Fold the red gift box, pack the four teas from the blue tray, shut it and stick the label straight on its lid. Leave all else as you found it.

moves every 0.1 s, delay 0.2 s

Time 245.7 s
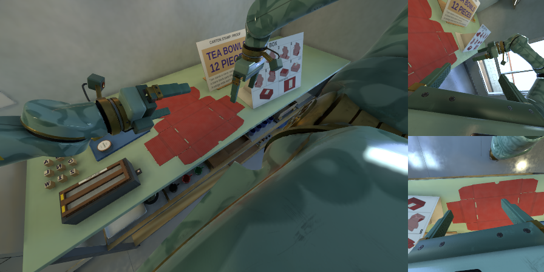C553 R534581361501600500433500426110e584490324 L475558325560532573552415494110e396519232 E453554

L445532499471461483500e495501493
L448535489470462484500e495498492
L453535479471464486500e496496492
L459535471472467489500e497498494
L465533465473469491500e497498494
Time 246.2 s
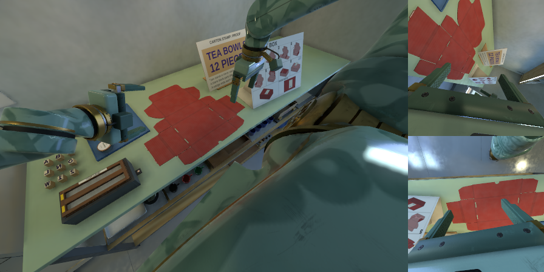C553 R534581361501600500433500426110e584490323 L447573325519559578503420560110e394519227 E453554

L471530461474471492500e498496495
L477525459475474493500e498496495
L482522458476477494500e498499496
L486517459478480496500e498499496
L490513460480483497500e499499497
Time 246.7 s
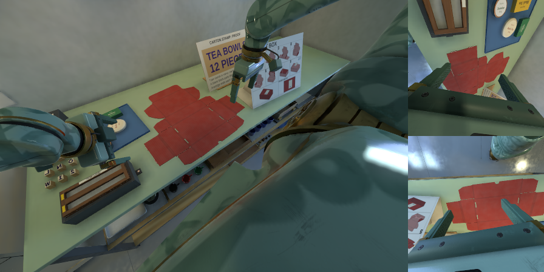C553 R534581361501600500433500426110e584490324 L432588308499586551458453578110e392519225 E453554

L493509463481486497500e499498497
L495506468484488498500e500499499
L497504473486490499500e499498498
L498503477489492499500e500498499
L499501482491494499500e500498499
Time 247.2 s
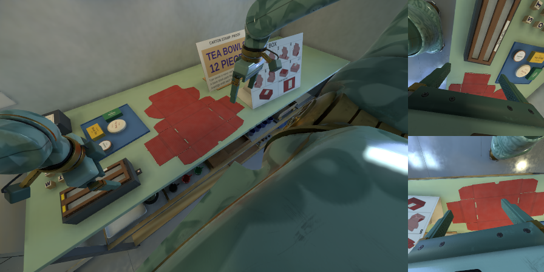C553 R534581361501600500433500426110e584490324 L428594288495598517432484572110e391519222 E453554

L499501487493496499500
L500500493
hold
hold
hold
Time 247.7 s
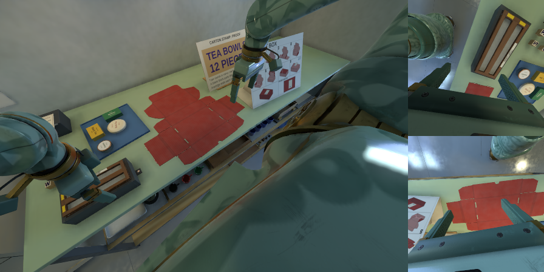C553 R534581361501600500433500426110e584490324 L427595281496600504427494568110e391518221 E453554

hold
R500501500500501501500
R500504501499502503500e507509502
R499507503499504505500e512516503
R498511504498505506500e514522505
R495515504497506508500e515527507
R491519504496507509500e517534509
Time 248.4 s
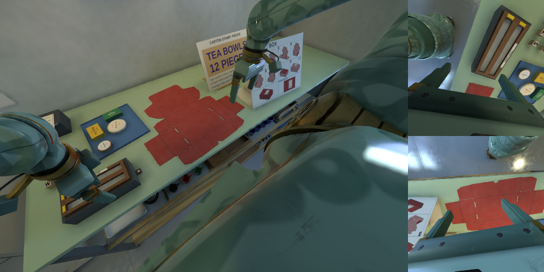C553 R534583362496600499430496429110e588496325 L427595281496600504427494568110e391518222 E453554

R487522503495507511500e515540511
R481526502494506511500e512546513
R473529500493506511500e506551516
R463532498492504511500e498555520
R454531494492502511500e489555522
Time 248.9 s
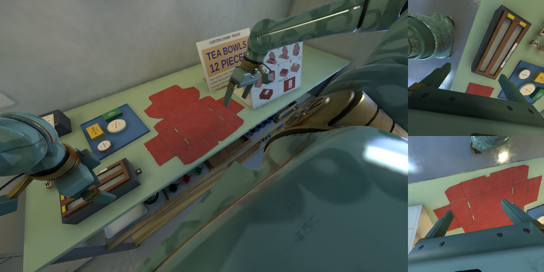C553 R527595364478597491424477439110e594518332 L427595281496600504427494568110e391518222 E453554

R445529490492500511500
R436526486492497509500e468552526
R428522482493495508500e458548526
R421515479496492506500e448539526
R421511473498490504500e440530524
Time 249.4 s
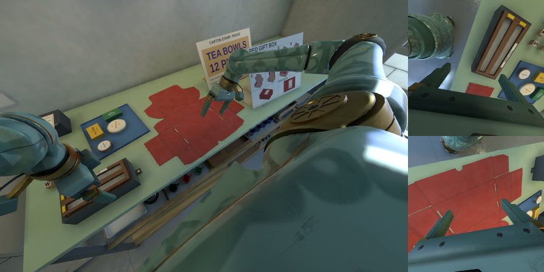C553 R499610359461589476430454445110e581545344 L427595281495600504427494568110e391518222 E453554

R420504470501488503500e432518522
R424499467503487501500e430508517
R431496467506487499500e429499512
R437494468509486497500e429490507
R445492471511487496500e431481502
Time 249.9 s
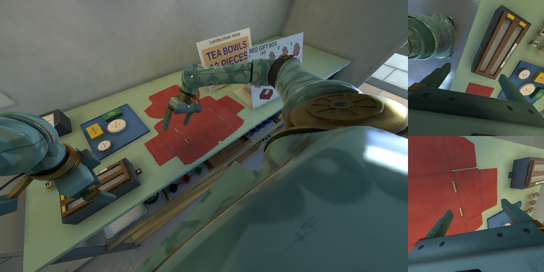C553 R460614344463587467445451432110e546554354 L427595281495600504427494568110e391518222 E453554

R451490476514488496500e436475497
R459488481515489497500e444472493
R464487486516490497500e449470489
R470487491516492497500e456471486
R475486494515493498500e463473485
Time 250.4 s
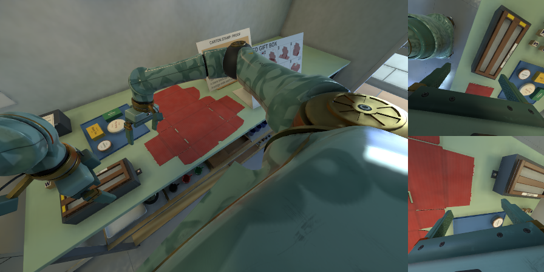C553 R435610332475594478459469414110e519544352 L427595281496600504427494568110e391518222 E453554

R479487496514495499500e469475485
R484488499512496499500e477479487
R488490500510497499500e483484489
R492493500507498500500e488489492
R496496499
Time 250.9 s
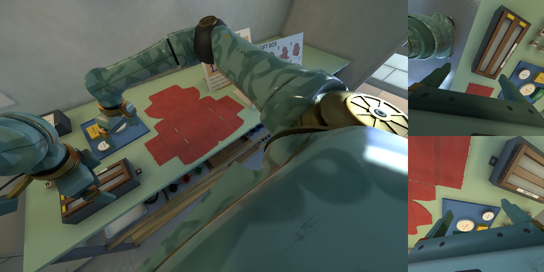C553 R422604329480598500468494405110e501531345 L427595281496600504427494568110e391518222 E453554

hold
R501499500500500500500
R501500500
hold
E505500
E525499
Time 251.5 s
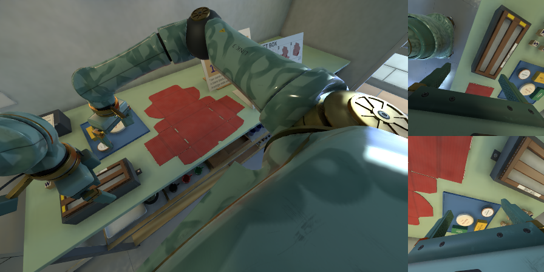C553 R420602329480598506470500405110e498528343 L427595281496600504427494568110e391518222 E453554

E556498
E591496
E620495
E636494
E636495
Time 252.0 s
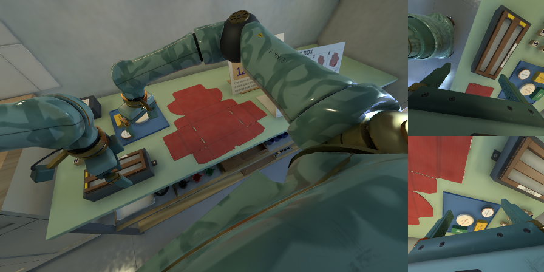C553 R453603348483598512443500418110e531528338 L445595300497600506450494587110e392518255 E471553

E620495
E589497
E553498
hold
hold
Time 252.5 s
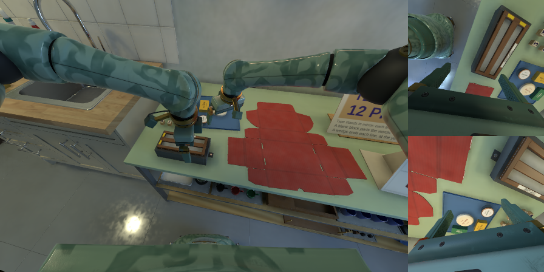C551 R523603355492598519407500463110e583529303 L490596319501600506506494600110e421519310 E504552

hold
hold
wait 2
R500487499 L500489500
R500475499 L500481499
R499468499 L500484499
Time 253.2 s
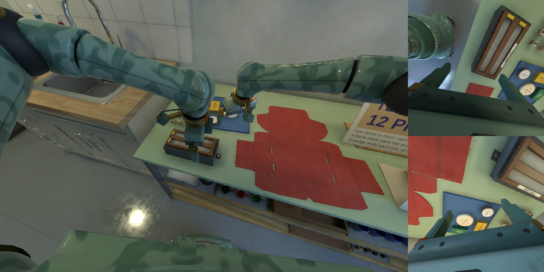C551 R527603354493598519406500466110e585528300 L493596319501600506509494599110e423518312 E506552

R499472499 L500494499
R500482500
R500493500
hold
hold
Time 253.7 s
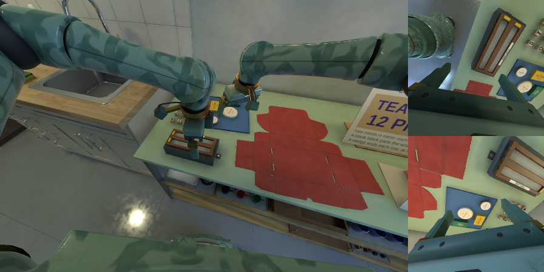C551 R527591354493598520406500466110e586522299 L493590319501600506509494599110e423515311 E506552

hold
hold
B500496499
B499488498
L501499499 B498480496
B497472495
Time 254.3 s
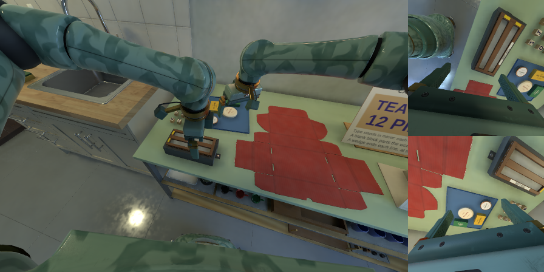C551 R527591354493598519406500466110e587522298 L493591319501600506509494599110e424515311 E506552

B496464493
B495457492
B494452491
B494447490
B493444489
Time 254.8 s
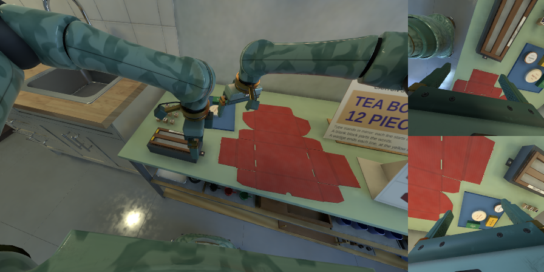C551 R527591354493598519406500466110e583522299 L493590319501600506509494599110e420515311 E506552

B493442489
B493441489
B493440489
B494443489
B494446490
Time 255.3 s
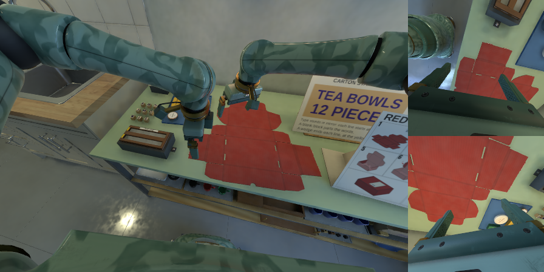C551 R527591354493598519406500466110e586522299 L493590319501600506509494599110e423515311 E506552

B494451491
B495456492
B496463492
B497470494
B498478496
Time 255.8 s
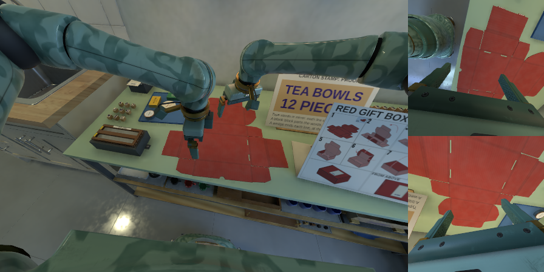C551 R527591354492598520406500466110e585522299 L492590319501600506509494599110e422515311 E506552

R499499500 B499486498
hold
hold
hold
hold
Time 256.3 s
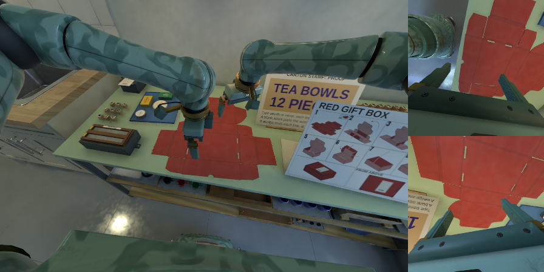C551 R527591354493598520406500466110e586522299 L493590319501600506509494599110e423515311 E506552

hold
R497519500 L505520498
R492539500500500500488 L508540498500500500497
R490551500500501500500 L511550498
R491550500500501500478 L511550498
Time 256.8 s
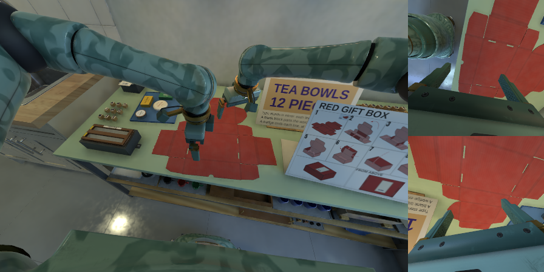C551 R526598354493598519406500466102e584526300 L494598319501600506509494599107e426520313 E506552

R492548499 L511548497
R493544499 L508545497
R495541500 L506542498
R498535500 L503536499500501499497
R499522499 L501522499500501500497
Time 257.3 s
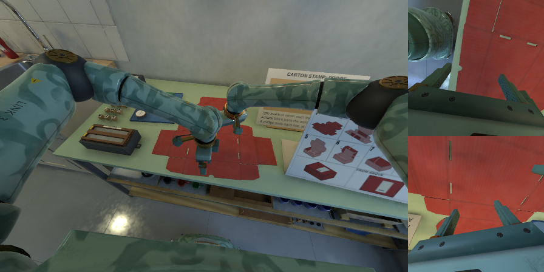C551 R522622354493598519406500467080e578542302 L499623317500600506509494599107e433537315 E506552

L500508499
hold
hold
hold
hold
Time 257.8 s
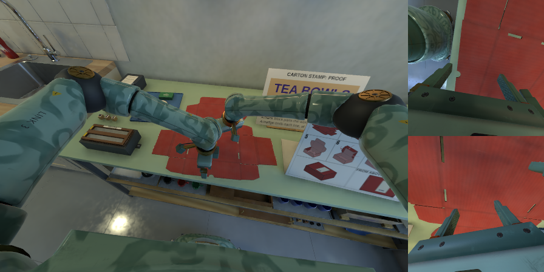C551 R522628354493598519406500467080e577545302 L499629317500600506510494599104e434541315 E506552

R501504499 L501506499
R502509499 L502512498
R502512499e498504500 L502514498
R501511499 L502513498
R500508499 L501509499
R500507498 L500505499500499499500
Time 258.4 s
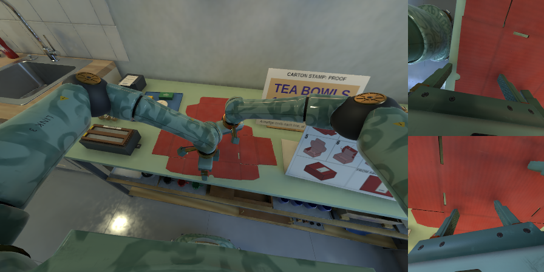C551 R522632354493598519406500467080e577547302 L500634317500600506510494599104e436545315 E506552

R500506499 L500507499
R500508498 L500508499
L500508499502500500503
L500508499502500500503
hold
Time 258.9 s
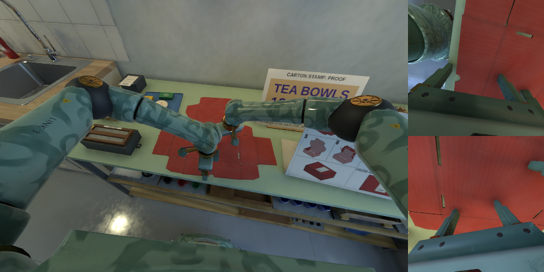C551 R522634354493598520406500467080e577548303 L500634317501600504510496599103e436546316 E506552

L500508499
hold
hold
R500509498 L500505501
R500510498 L500502504
R501511497 L500501506
